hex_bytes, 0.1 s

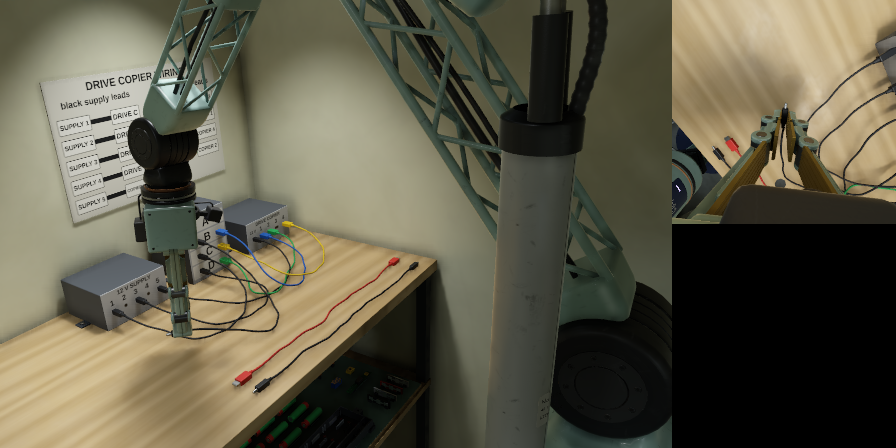R -312 537 899, -5 100 -4, -27 2 96, 10. Base. Camera 613, -2 37 93, 100 5 0

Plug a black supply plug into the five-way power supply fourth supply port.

87F91B7FC7E6801986FFD800800800
